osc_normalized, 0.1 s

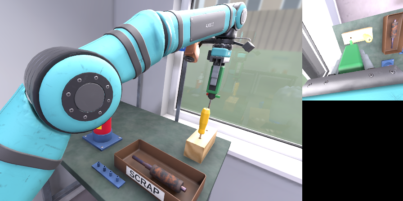R 931 205 1069, 0 0 -100, -91 -42 0, 42. Camera 415 -178 1168, 49 81 -32, 87 -49 9

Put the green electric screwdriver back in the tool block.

[0.002, 0.001, -0.032, 0.000, 0.000, 0.000, 0.42]
